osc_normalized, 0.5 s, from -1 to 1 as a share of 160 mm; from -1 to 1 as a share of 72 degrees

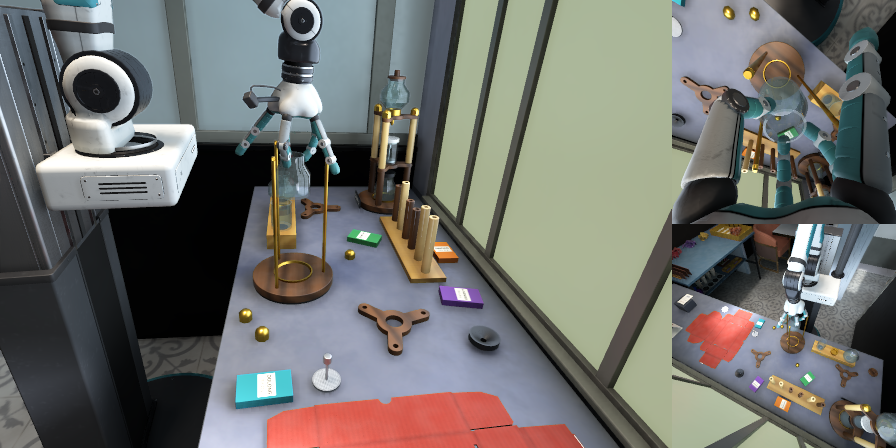R 376 11 307, -7 6 -100, 42 91 3, 46, tips 0 -30 146, 100 -33 140, 19 26 146, -19 26 146, -99 -32 140. Base. Camera 298 -767 531, 20 88 -43, 98 -20 4

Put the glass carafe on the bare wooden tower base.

[-0.001, 0.002, -0.710, 0.000, 0.000, 0.000, 0.60, 0.000, 0.000, 0.000, 0.000, 0.000, 0.000, 0.000, 0.000, 0.000, 0.000, 0.000, 0.000, 0.000, 0.000, 0.000, 0.000, 0.000, 0.000]
